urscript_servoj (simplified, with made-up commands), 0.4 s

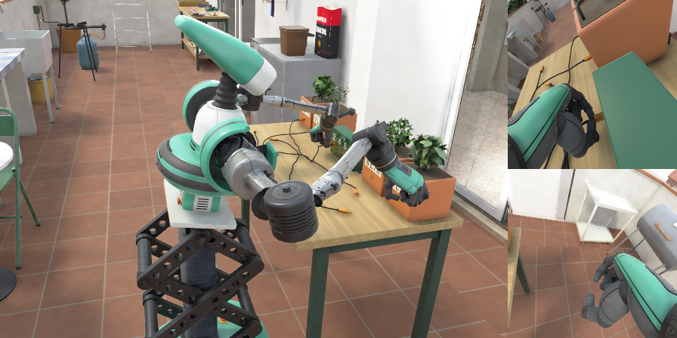R joints 146 88 -122 130 -114 81 -99, 474 -328 192, 12 18 -98, 82 -57 0, 12, tips 17 28 106, 17 66 108, 7 44 74, -10 40 66, -21 39 59. L joints 90 56 -89 81 51 -97 127, 582 444 34, 14 2 -99, 15 -99 0, 0, tips 15 -38 106, 19 -52 108, 7 -45 63, -10 -44 56, -22 -42 51. Torso joints 193. Base. Camera -162 -1225 758, 23 88 -42, 97 -25 1
right: servoj([2.5521, 1.5330, -2.1249, 2.2688, -1.9826, 1.4052, -1.7192])
right: rq_move(223)
right: set_thumb([0.017, 0.028, 0.106])
right: set_index([0.017, 0.066, 0.108])
right: set_middle([0.007, 0.044, 0.074])
right: set_ring([-0.010, 0.040, 0.066])
right: set_little([-0.021, 0.039, 0.059])
left: servoj([1.5784, 0.9723, -1.5479, 1.4065, 0.8863, -1.6948, 2.2098])
left: rq_move(255)
left: set_thumb([0.015, -0.038, 0.106])
left: set_index([0.019, -0.052, 0.108])
left: set_middle([0.007, -0.045, 0.063])
left: set_ring([-0.010, -0.044, 0.056])
left: set_little([-0.022, -0.042, 0.051])
set_torso([0.193])
set_base([0.000, 0.000, 0.0000])

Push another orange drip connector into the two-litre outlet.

right: servoj([2.5499, 1.5286, -2.1268, 2.2637, -1.9822, 1.4014, -1.7191])
right: set_index([0.018, 0.067, 0.107])
left: servoj([1.5799, 0.9333, -1.5439, 1.3533, 0.8824, -1.6865, 2.1943])
left: set_thumb([0.021, -0.060, 0.090])
left: set_index([0.024, -0.031, 0.091])
left: set_ring([-0.011, -0.043, 0.055])
left: set_little([-0.021, -0.041, 0.051])
set_base([0.000, 0.000, 0.0004])
